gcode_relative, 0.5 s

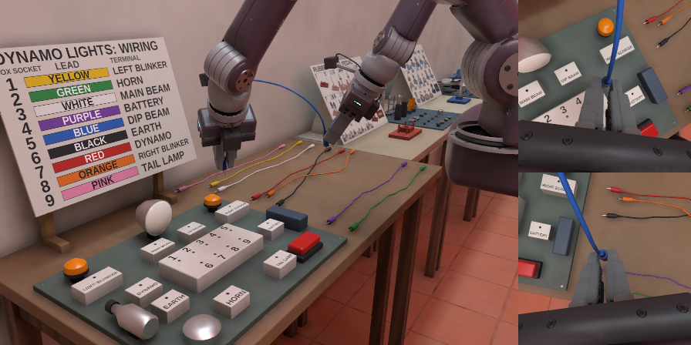R 396 65 200, 51 7 -86, 35 -93 13, 10. L 501 304 188, 39 -37 -84, -62 -78 6, 11. Base. Camera -45 954 468, 55 -77 -34, -81 -58 0

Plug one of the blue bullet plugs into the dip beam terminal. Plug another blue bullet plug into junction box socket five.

T1 G91 G1 X-19.7 Y113.9 Z5.9 A7.6 B-2.0 C7.4 S0.0
T2 G91 G1 X16.3 Y62.9 Z4.1 A0.4 B-3.0 C-1.8 S0.1
